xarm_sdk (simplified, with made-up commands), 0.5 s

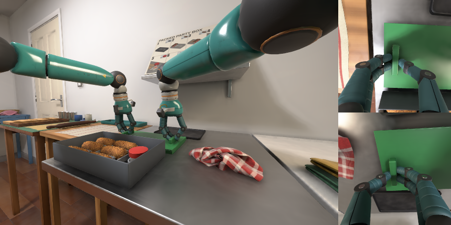R 582 197 35, 21 -1 -98, 1 100 -1, 9, tips 0 -15 145, 12 10 146, -12 10 146. L 581 433 35, 20 0 -98, -2 -100 0, 13, tips 0 16 145, 12 -14 147, -12 -13 147. Base. Head 24 4. Camera 177 37 159, 91 40 -7, 40 -92 0
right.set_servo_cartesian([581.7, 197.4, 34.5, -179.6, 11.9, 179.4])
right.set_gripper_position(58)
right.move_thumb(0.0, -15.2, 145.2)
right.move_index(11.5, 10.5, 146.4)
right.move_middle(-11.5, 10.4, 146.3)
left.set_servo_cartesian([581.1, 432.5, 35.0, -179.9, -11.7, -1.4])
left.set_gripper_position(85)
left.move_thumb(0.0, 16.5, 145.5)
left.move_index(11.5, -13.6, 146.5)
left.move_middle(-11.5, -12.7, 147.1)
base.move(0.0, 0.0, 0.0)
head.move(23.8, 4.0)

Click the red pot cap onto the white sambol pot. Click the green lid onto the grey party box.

right.set_servo_cartesian([581.7, 198.2, 36.4, -179.6, 12.0, 179.3])
right.set_gripper_position(0)
right.move_thumb(0.0, 10.3, 131.7)
right.move_index(11.5, -7.0, 137.9)
right.move_middle(-11.5, -8.0, 137.6)
left.set_servo_cartesian([581.1, 432.2, 35.1, -180.1, -11.7, -1.3])
left.set_gripper_position(0)
left.move_thumb(0.0, -10.3, 132.8)
left.move_index(11.5, 5.8, 138.2)
left.move_middle(-11.5, 6.6, 137.3)
base.move(0.1, 0.1, 0.0)
